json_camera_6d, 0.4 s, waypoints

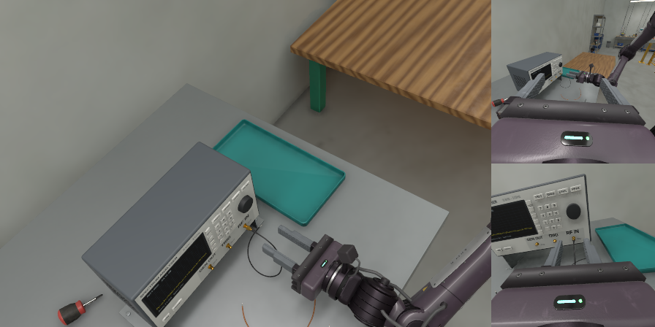R 60 150 891, -78 -43 46, 63 -61 49, 41. L -58 352 511, 29 -74 61, 96 18 -24, 110. Base. Camera 906, -13 -61 -78
{"right": {"position": [0.060, 0.150, 0.891], "rotation": [-0.071, -0.665, -0.744, 0.626, -0.610, 0.486], "gripper": 0.041}, "left": {"position": [-0.058, 0.352, 0.511], "rotation": [-0.067, -0.651, -0.756, 0.956, 0.175, -0.236], "gripper": 0.110}, "base": [0.000, 0.000, 0.000]}

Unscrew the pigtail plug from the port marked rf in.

{"right": {"position": [0.041, 0.150, 0.916], "rotation": [0.082, -0.795, -0.600, 0.619, -0.431, 0.656], "gripper": 0.021}, "left": {"position": [-0.058, 0.351, 0.511], "rotation": [-0.067, -0.651, -0.756, 0.956, 0.175, -0.236], "gripper": 0.110}, "base": [0.000, 0.000, 0.000]}
